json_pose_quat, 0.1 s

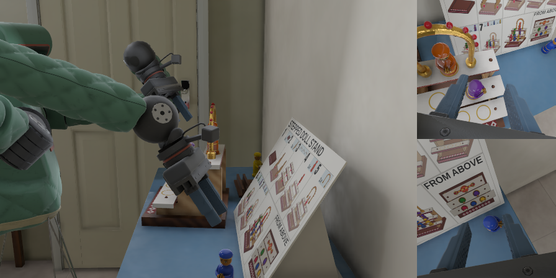R 410 -801 166, 44 -34 -83, -61 -80 0, 44. L 475 -427 283, 38 -52 -76, -81 -59 0, 50. Camera 118 -1446 468, 38 90 -22, 92 -39 -1
{"right": {"position": [0.410, -0.801, 0.166], "rotation": [0.093, 0.906, -0.306, 0.276], "gripper": 0.044}, "left": {"position": [0.475, -0.427, 0.283], "rotation": [0.155, 0.835, -0.428, 0.308], "gripper": 0.050}}

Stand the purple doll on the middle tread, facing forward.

{"left": {"position": [0.474, -0.427, 0.274], "rotation": [0.134, 0.862, -0.360, 0.330]}}
